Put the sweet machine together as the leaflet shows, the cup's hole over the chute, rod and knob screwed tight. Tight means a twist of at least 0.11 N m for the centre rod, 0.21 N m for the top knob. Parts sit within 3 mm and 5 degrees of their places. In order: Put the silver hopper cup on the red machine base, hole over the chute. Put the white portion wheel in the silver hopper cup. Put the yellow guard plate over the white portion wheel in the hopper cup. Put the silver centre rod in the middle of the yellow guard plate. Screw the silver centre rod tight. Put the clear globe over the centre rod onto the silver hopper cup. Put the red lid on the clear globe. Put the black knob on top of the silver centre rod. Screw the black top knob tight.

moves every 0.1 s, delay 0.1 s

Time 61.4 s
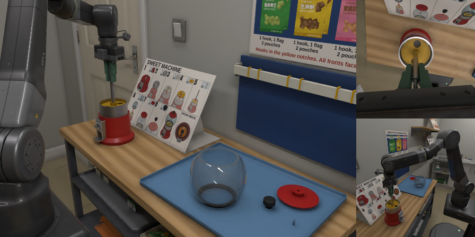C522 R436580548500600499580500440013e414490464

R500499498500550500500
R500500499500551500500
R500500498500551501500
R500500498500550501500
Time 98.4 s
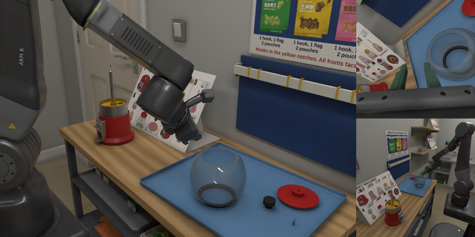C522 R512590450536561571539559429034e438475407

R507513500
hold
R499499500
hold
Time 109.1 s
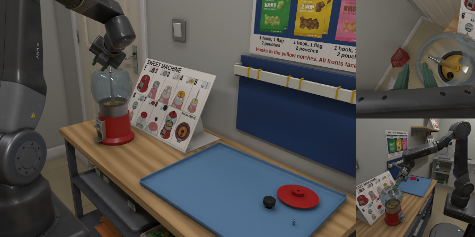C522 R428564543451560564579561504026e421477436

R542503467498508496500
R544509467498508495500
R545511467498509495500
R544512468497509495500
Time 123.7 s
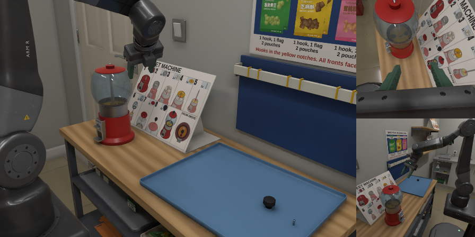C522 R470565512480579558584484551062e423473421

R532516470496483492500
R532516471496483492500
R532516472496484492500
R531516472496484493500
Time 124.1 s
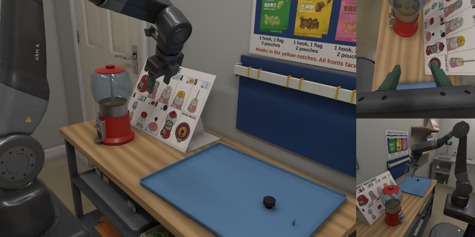C522 R484573499476585547566479572062e432476425

R531516472496483493500
R531516472496483492500
R530516473496484492500
R530516472496484492500
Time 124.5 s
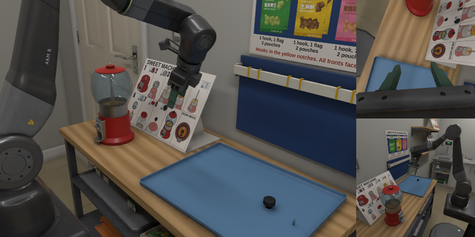C522 R499580486475590536543477587062e442479428

R531516472496484492500
R532517472496484492500
R532517472497483492500
R532518472496483493500
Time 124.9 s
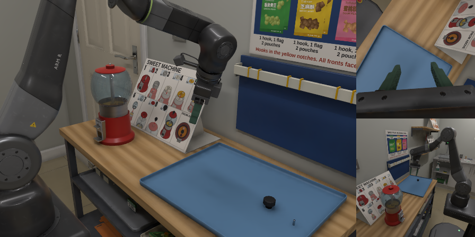C522 R513587474478594525517479596062e452484430

R533518471496484492500
R534519471496484492500
R534519470496484492500
R536521470496484492500
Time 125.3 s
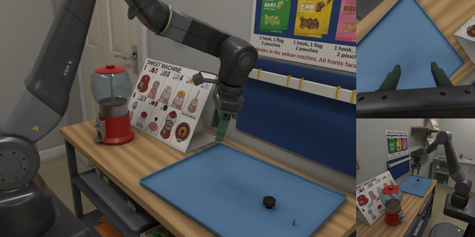C522 R528596461483597514489484598062e462489431

R537522469497484492500
R538523469497484492500
R537524469496485493500
R536526471496487493500
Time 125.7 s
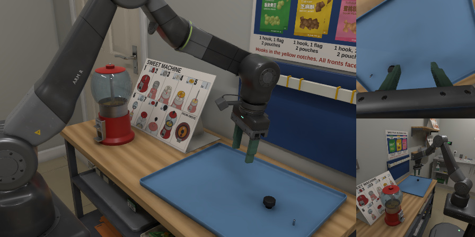C522 R544606447491599506464491593062e473496429

R533527474497488493500
R524527481498491495500
R514524489499495497500
R505514496
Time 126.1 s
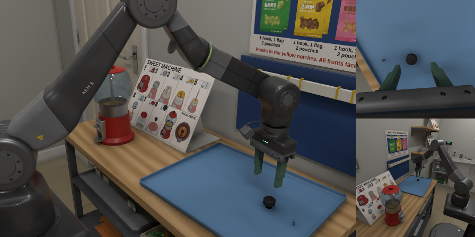C522 R559618436498600501447498585062e484505428

R500503499500499499500
hold
R499499500
hold
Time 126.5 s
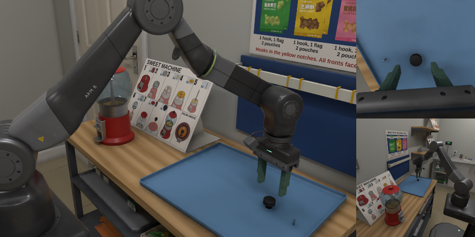C522 R560622434499600501445499583062e486508427

hold
R498499501
R497499502
hold
hold
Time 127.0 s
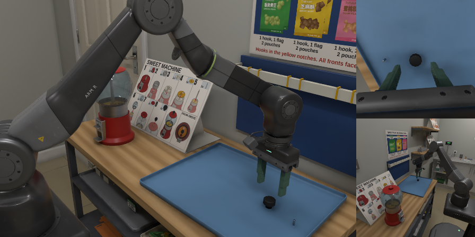C522 R560622435499600501445499583062e486508428

hold
R500513499500500499500
R501527499499500499500
R500529500
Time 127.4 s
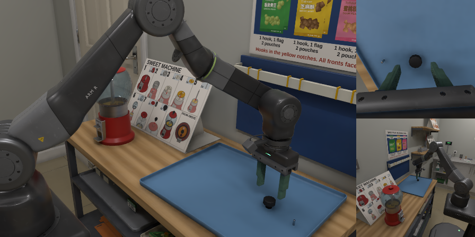C522 R560628435500600500445500583062e489511429

R499523501
R498512500
R498503500
R499499500
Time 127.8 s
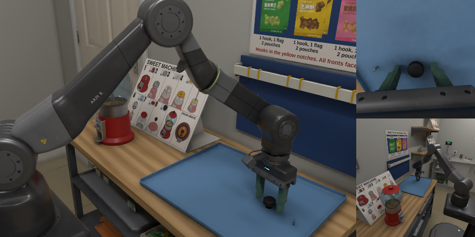C522 R560635435500600500445500583062e491514430

hold
R499499500500500500460
R499499500500500500460
R499499500500500499460
hold
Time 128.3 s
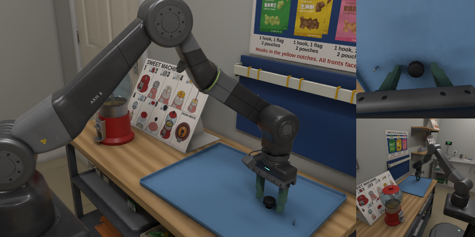C522 R560635435500600500445500583043e491514430

R499498500500500500460
R499499500500500500490
R498497501500500500490
R495485503500498500490
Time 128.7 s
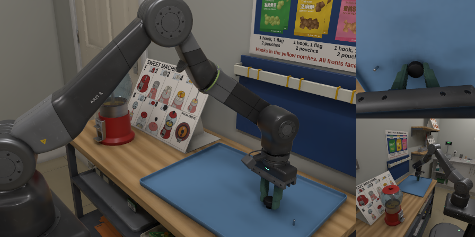C522 R560635435500600500445500583030e491514430

R490471508500495500500
R479466517500491500500
R470467526500487500500
R465470530500484500500
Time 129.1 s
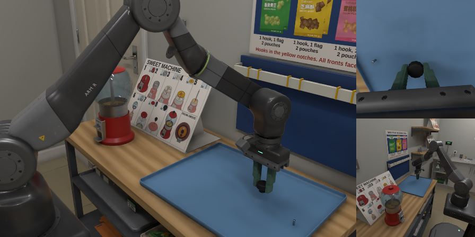C522 R554623440501600500436500577030e485507430

R464472531500482500500
R465474531500482500500
R465475530500482501500
R466476529500481501500
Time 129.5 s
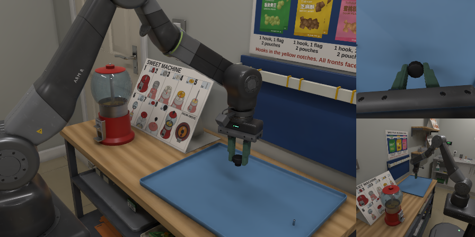C522 R539611454501600500418501557030e470496435

R468478528500481500500
R469479527500482500500
R469480526500482500500
R470481526500481500500
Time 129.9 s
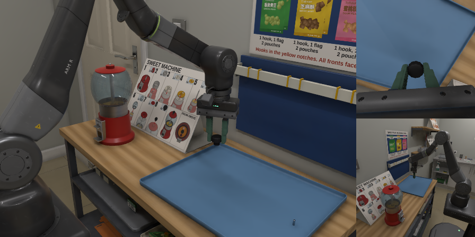C522 R525601467501600500405501531030e458489437

R471481526500481501500
R471481525500481501500
R471482524500481500500
R471482524500482500500
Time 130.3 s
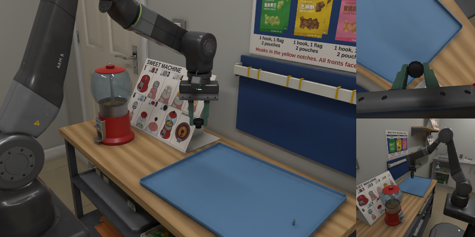C522 R511592480501600499400501498030e445483438

R471483524501482500500
R472483524501482500500
R472483524500481500500
R472483524500481501500
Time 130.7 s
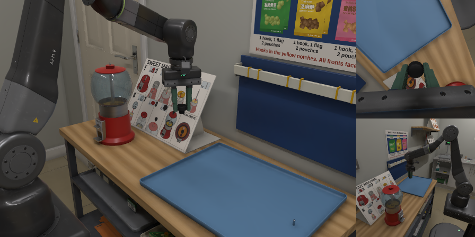C522 R500586490501600500403501474030e439481438

R471484524500482501500
R471483525500482500500
R471483525500481500500
R471484525500481500500
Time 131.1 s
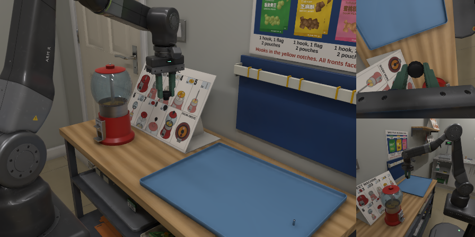C522 R488579501501600500415501447030e432480439

R470484525500482500500
R470483525501482500500
R469483526501481501500
R468483527500481501500
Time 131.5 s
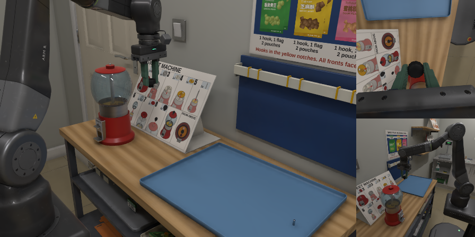C522 R475572513501600500434501425030e426479441

R467483528500482500500
R466483529500482500500
R465483530500481500500
R463483531500481501500
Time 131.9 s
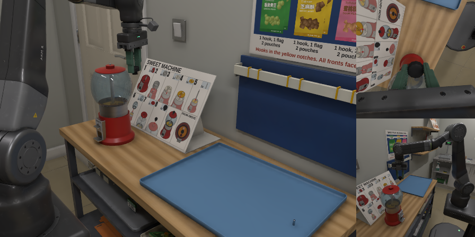C522 R460564526501600499458500409030e421480445

R462483532501482501500
R462485532501484500500
R463489531500486500500
R471498525500489500500
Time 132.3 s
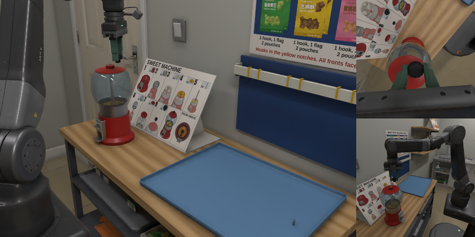C522 R443557541501600500483500401030e416483453

R480507517501492501500
R490506507501496501500
R497501501
hold
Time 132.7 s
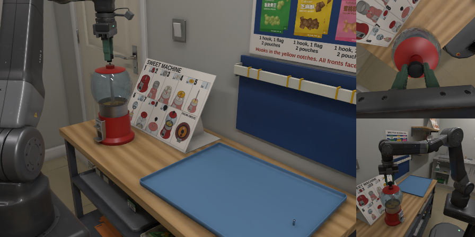C522 R436559548500600500493500400030e413487459

hold
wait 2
R501499497
hold
R501499497
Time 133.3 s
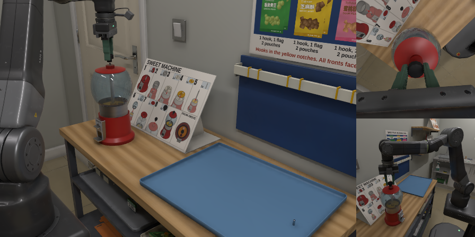C522 R436559548500600500493500400030e413487459

hold
hold
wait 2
R501498499
R502499499
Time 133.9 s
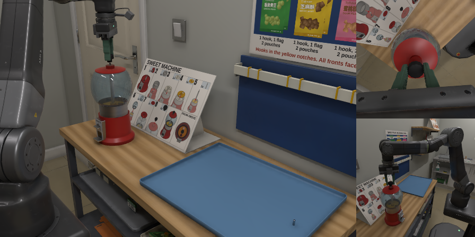C522 R436559548500600500493500400030e413487459

R501502499
R500504499
R500504499
R500503498
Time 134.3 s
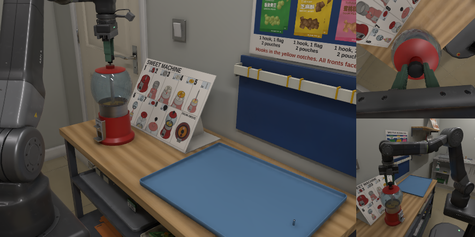C522 R437560548500600500493500400030e414487459

R500504498
R500504499
R501502499500500500500
hold
hold
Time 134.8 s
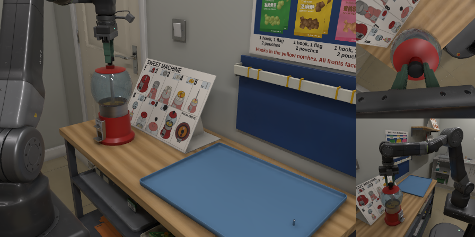C522 R436561548500600500493500400030e414487460

R501502499500522500500
R501501499500545500500
R501501499500552500500
R501501499500552500500
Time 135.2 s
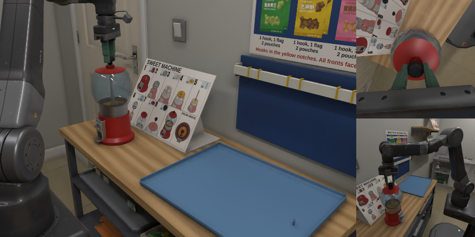C522 R436561548500600500461500408030e414487460

R501500499500553500500
R501500498500553501500
R500500498500553501500
R500499498500553500500
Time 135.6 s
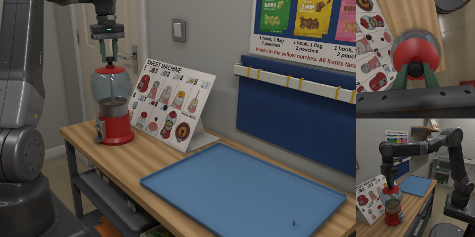C522 R437561548500600500407500464030e414487460

R500499498500552501500
R500499498500552501500
R500499499500552501500
R500499499500552501500
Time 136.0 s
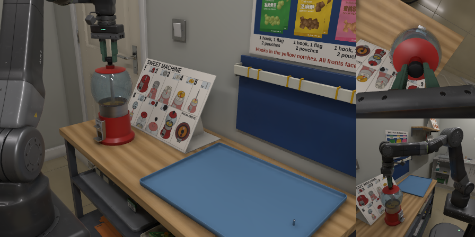C522 R437561548501600500410501543030e413487460

R500499499500553501500
R500499499501553501500
R500499499501552501500
R500499499501552501500
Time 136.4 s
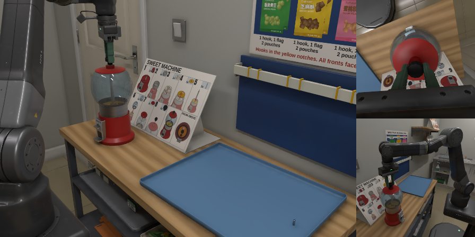C522 R437562548500600499469501595030e414487460

R500499499501552500500
R500499499501552500500
R500500499501552500500
R500500499500552500500
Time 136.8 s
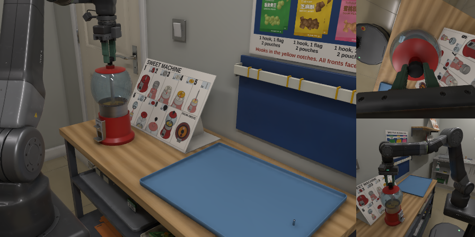C522 R437562548500600500546500589030e414487460

R500500499500552500500
R500500499500549500500
R500500499500530500500
R500500499501510500500
